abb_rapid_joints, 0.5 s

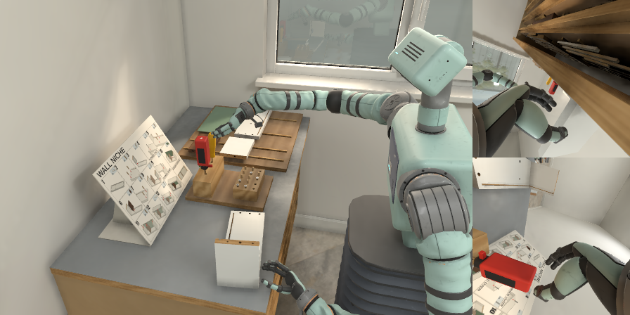R joints 53 61 -39 86 123 -35 -97, 647 -226 268, 87 15 -47, -9 98 15, 40, tips 13 11 105, 20 63 105, 5 65 105. L joints -15 22 -21 101 -18 37 -88, 391 178 54, 95 10 30, -11 99 0, 40, tips 12 -13 104, 20 -65 105, 6 -65 105. Torso joints 274. Base. Camera 268 936 912, 22 -82 -52, -97 -25 -2
T_ROB_R: MoveAbsJ [53.0,61.3,-38.8,86.0,122.6,-34.6,-97.4], vmax, fine, tool0;
T_ROB_R: g_MoveTo 40.4;
T_ROB_R: Set_thumb [12.7,10.7,104.6];
T_ROB_R: Set_index [20.1,62.7,105.2];
T_ROB_R: Set_middle [5.1,64.7,105.5];
T_ROB_L: MoveAbsJ [-14.9,22.2,-21.4,101.3,-18.4,37.0,-88.4], vmax, fine, tool0;
T_ROB_L: g_MoveTo 39.8;
T_ROB_L: Set_thumb [12.5,-12.8,104.0];
T_ROB_L: Set_index [20.3,-65.1,105.2];
T_ROB_L: Set_middle [5.6,-65.3,105.5];
Set_torso [273.9];
Set_base [0.0,0.0,0.0];

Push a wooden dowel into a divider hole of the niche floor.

T_ROB_R: MoveAbsJ [68.8,74.3,-63.3,98.2,96.4,-18.9,-47.3], vmax, fine, tool0;
T_ROB_R: g_MoveTo 20.0;
T_ROB_R: Set_thumb [12.6,22.4,104.2];
T_ROB_R: Set_index [20.1,54.0,105.2];
T_ROB_R: Set_middle [5.1,54.5,105.0];
T_ROB_L: MoveAbsJ [-15.5,22.1,-21.6,101.4,-18.6,37.5,-88.9], vmax, fine, tool0;
T_ROB_L: Set_thumb [12.5,-12.1,103.9];
T_ROB_L: Set_index [20.4,-65.2,105.2];
T_ROB_L: Set_middle [5.6,-65.4,105.6];
Set_base [0.1,0.0,0.0];
